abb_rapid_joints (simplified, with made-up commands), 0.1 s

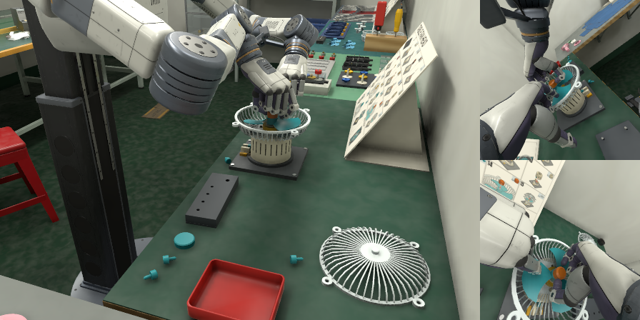R joints 66 16 -91 118 31 -111 112, 433 -3 111, 1 0 -100, 95 -32 2, 18, tips 17 24 107, 17 69 107, 6 44 71, -10 42 61, -22 40 56. L joints 30 47 -44 111 94 -59 -52, 428 96 99, 2 -29 -96, -3 96 -29, 62, tips 15 6 125, 15 -99 125, 6 -43 74, -10 -41 66, -21 -39 60. Torso joints 728. Base. Camera 628 -820 459, -28 83 -48, 95 32 0
T_ROB_R: MoveAbsJ [65.7,16.2,-91.3,118.0,30.9,-110.9,112.3], v10, fine, tool0;
T_ROB_R: g_MoveTo 17.9;
T_ROB_R: Set_thumb [16.5,23.7,106.8];
T_ROB_R: Set_index [17.1,69.4,107.4];
T_ROB_R: Set_middle [6.4,43.8,71.0];
T_ROB_R: Set_ring [-10.3,41.6,61.0];
T_ROB_R: Set_little [-22.0,40.3,55.6];
T_ROB_L: MoveAbsJ [29.6,47.4,-44.1,110.9,93.8,-59.1,-52.2], v10, fine, tool0;
T_ROB_L: g_MoveTo 62.3;
T_ROB_L: Set_thumb [15.1,6.2,124.5];
T_ROB_L: Set_index [15.2,-99.2,125.2];
T_ROB_L: Set_middle [6.0,-43.2,73.9];
T_ROB_L: Set_ring [-9.8,-40.5,65.9];
T_ROB_L: Set_little [-21.2,-39.0,59.6];
Set_torso [728.0];
Set_base [0.0,0.0,0.0];

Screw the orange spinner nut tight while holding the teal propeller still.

T_ROB_R: MoveAbsJ [70.0,23.9,-95.4,123.1,29.9,-93.2,95.9], v400, fine, tool0;
T_ROB_R: g_MoveTo 18.1;
T_ROB_R: Set_thumb [16.6,24.0,106.7];
T_ROB_R: Set_index [17.0,68.8,107.4];
T_ROB_R: Set_middle [6.4,43.8,71.2];
T_ROB_R: Set_ring [-10.3,41.8,62.3];
T_ROB_R: Set_little [-21.4,40.3,57.1];
T_ROB_L: MoveAbsJ [30.2,47.0,-45.2,110.8,91.9,-59.7,-50.9], v50, fine, tool0;
T_ROB_L: g_MoveTo 59.3;
T_ROB_L: Set_thumb [15.1,6.0,124.5];
T_ROB_L: Set_index [15.2,-94.1,126.2];
T_ROB_L: Set_middle [6.0,-43.8,74.6];
T_ROB_L: Set_ring [-9.9,-40.6,65.4];
T_ROB_L: Set_little [-21.0,-38.9,59.6];
